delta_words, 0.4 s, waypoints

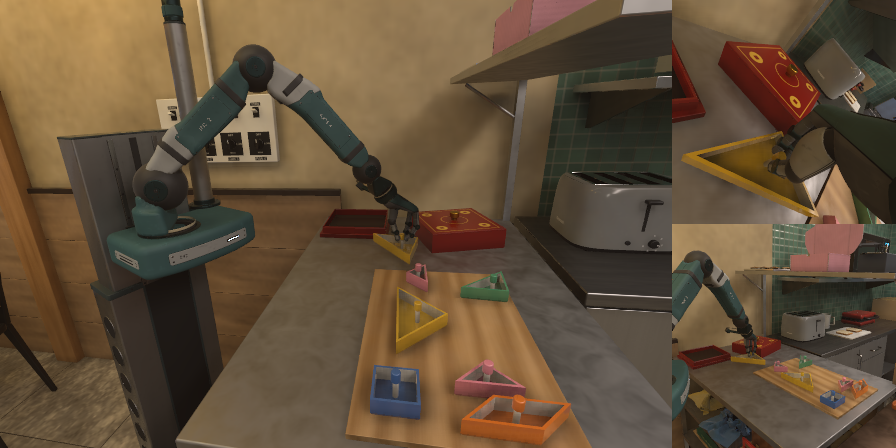R 181 370 953, 0 100 0, 97 0 24, 7, tips 15 31 125, 21 54 126, 4 53 124. Base. Camera 431, -1 32 95, 100 4 0

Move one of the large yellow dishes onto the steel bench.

R down 19 tipaway 0 close 7t503512497i499489496m500498499 B500500500
